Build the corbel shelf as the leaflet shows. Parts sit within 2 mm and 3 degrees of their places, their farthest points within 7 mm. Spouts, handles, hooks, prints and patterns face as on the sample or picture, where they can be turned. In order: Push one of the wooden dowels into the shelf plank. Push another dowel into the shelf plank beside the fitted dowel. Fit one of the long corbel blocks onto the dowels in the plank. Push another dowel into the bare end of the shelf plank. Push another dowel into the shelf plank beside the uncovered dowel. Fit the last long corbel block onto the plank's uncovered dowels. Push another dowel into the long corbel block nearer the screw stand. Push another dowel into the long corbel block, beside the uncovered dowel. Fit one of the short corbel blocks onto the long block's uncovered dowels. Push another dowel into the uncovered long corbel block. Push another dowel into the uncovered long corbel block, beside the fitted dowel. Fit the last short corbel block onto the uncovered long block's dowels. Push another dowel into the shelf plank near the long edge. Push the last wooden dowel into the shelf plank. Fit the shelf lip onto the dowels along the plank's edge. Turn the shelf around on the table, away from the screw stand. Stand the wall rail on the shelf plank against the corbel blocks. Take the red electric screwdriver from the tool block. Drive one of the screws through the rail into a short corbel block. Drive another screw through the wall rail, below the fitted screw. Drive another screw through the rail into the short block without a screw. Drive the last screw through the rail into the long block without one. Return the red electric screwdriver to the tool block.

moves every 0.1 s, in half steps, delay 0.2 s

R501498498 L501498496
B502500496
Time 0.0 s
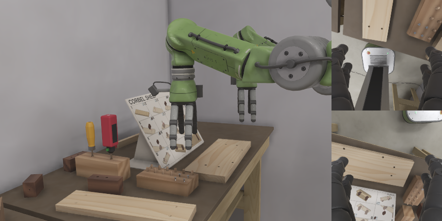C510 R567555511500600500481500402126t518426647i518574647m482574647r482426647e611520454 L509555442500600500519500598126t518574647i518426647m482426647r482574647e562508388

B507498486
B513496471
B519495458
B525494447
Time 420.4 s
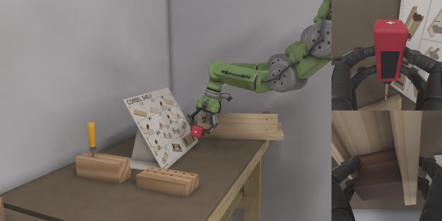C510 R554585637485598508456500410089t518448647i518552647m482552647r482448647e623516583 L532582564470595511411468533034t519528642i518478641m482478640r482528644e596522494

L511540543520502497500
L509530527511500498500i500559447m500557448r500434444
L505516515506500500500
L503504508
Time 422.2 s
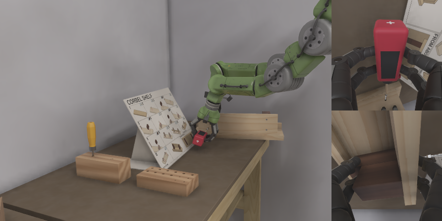C510 R554585637485598508456500410089t518448647i518552647m482552646r482448646e623516583 L535593580473592529410466528034t519528642i518478641m482478640r482528644e595523498

L506498511
L506498511
L506498511
L505496510
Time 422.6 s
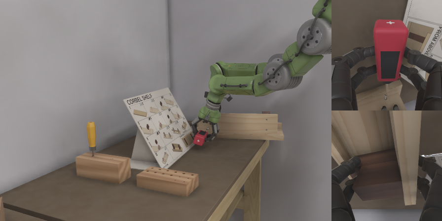C510 R554585637485598508456500410089t518448647i518552647m482552646r482448647e623516583 L536593583473592529410465528034t519528642i518478641m482478640r482528644e594522500

R501498496 L505494508
R499502491r500504500 L504494506t499447468m500557447r501433445
R496506483m500498501 L504494506
R494508476m500500501 L503494508
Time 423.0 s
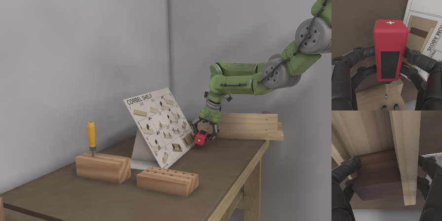C510 R554585637485598508456501410089t518448647i518552647m482551646r482447647e623516583 L537593585473592528410466528034t519528642i518478641m482478640r482528644e594521502

R494510472m500502500r500509501 L505492510
R494510472r500515502 L506492513
R494512472r500520503 L507490515
R495512473r500525504 L506490517t502447465i500559449m500558453r500434441
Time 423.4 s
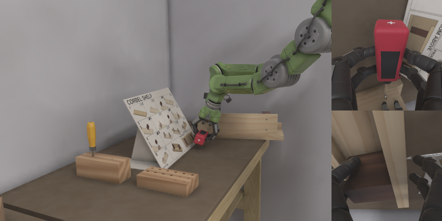C510 R553586635484598509456501410089t518448647i518552647m482550647r482436644e623517581 L537593585473592528410466527034t517528642i518478641m482478640r482528644e594520503

R495512473r500530505 L506490519
R497512473r500534505 L506490519
Rr500538505 L505488521t497447466m500558454
Rr500541504
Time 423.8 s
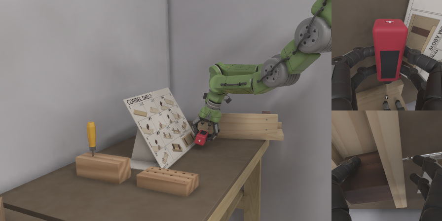C510 R552586633484598509455501410088t518448647i518552647m482552647r482431642e623517581 L538593586474593527410466527034t521528642i518477641m482478640r482528643e593520504

Rr500544504
Rr500547504
Rr500550503 Lt502447466m500558453r500435442
Rr500552502
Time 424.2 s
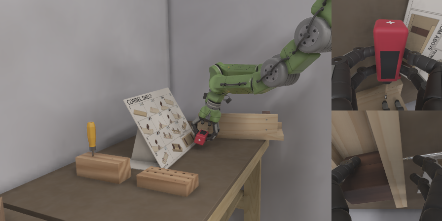C510 R552586634484598509455501411089t518448647i518552647m482552647r482432642e623517581 L537593586474592528410466527034t516528642i518478641m482478640r482528643e593519504

Rr500551501 L506490517
hold
Rr500550500
Rr500551499 L504490517
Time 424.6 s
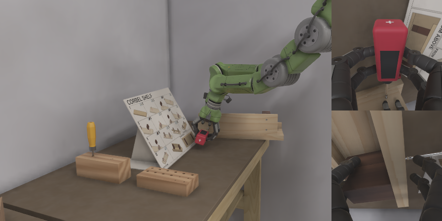C510 R552586634484598510455502411089t518448647i518552647m482552647r482435644e623517581 L538593586474592528410466527034t519528642i518477641m482478640r482528643e593519504

R497514469 L504490517
Rr500551498
Rr500552498 L504490517
R497516469
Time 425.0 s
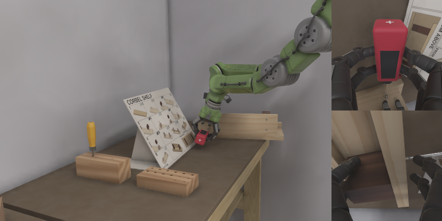C510 R552586634484598510455502411089t518448647i518552647m482552647r482436644e623517581 L538593587474593528410466527034t519528642i518478641m482478640r482528643e593519504

Rr500552497 L504490517
Rr500553497 L504490517
hold
R497516469 L504490517
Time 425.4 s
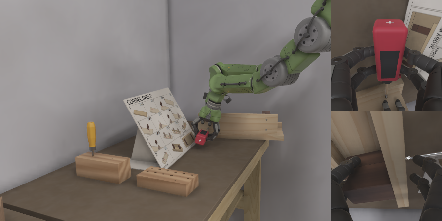C510 R552586634484598511455502411089t518448647i518552647m482552647r482436644e623518580 L538593587474593528410467527034t519528642i518478641m482478640r482528643e593519504

hold
R497514469 L504490517
hold
R497516469 L504490519
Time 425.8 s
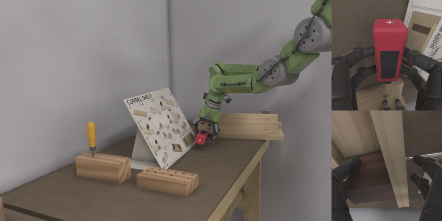C510 R552586634484598511455502411089t518448647i518552647m482552647r482436644e623518580 L538593587474593528410467527034t519528642i518478641m482478640r482528643e593519505

hold
L506490519
hold
hold
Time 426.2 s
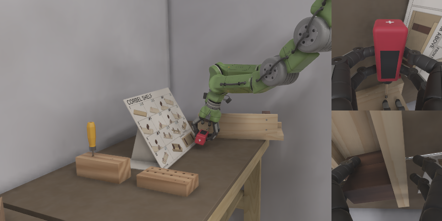C510 R552586633484598511455502411089t518448647i518552647m482552647r482436644e623518580 L538593587474593528410467527034t519528642i518478641m482478640r482528643e593519505

hold
hold
hold
R499514470 L504488519
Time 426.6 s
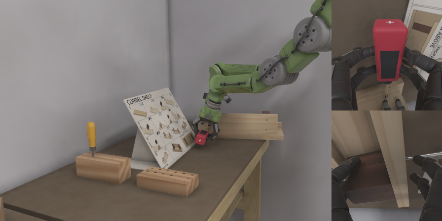C510 R552586633484598511455502411089t518448647i518552647m482552647r482436644e623518580 L538593587474593528410467527034t519528642i518478641m482478640r482528643e593519505

R501514470 L505486521
L504486523
hold
L506488524
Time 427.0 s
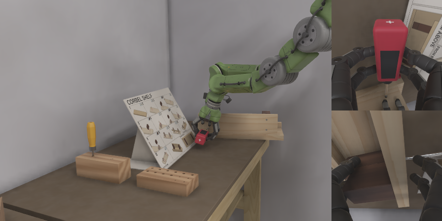C510 R552586633484598511455502411089t518448647i518552647m482552647r482436644e623518580 L538593588475593527410467527034t519528642i518478641m482478640r482528643e593518505

hold
R500514472 L506486524
L506486524
L506488524
